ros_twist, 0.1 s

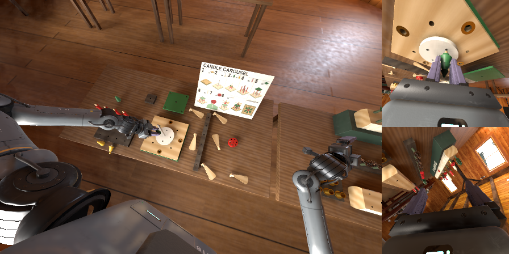R 619 -486 307, 73 -61 -31, 68 56 48, 94. L 325 338 87, 35 -35 -87, 72 69 1, 24. Base. Head 30 69. Camera 208 28 827, 31 18 -93, 50 -87 0

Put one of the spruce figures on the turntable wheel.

right_twist: {linear: {x: 0.000, y: 0.000, z: 0.000}, angular: {x: 0.00, y: 0.00, z: 0.00}}
right_gripper: {position: 0.094}
left_twist: {linear: {x: 0.001, y: 0.003, z: -0.020}, angular: {x: 0.05, y: -0.08, z: 0.00}}
left_gripper: {position: 0.018}
cmd_vel: {linear: {x: 0.000, y: 0.000}, angular: {z: 0.00}}
head: {pan: 0.00, tilt: 0.00}
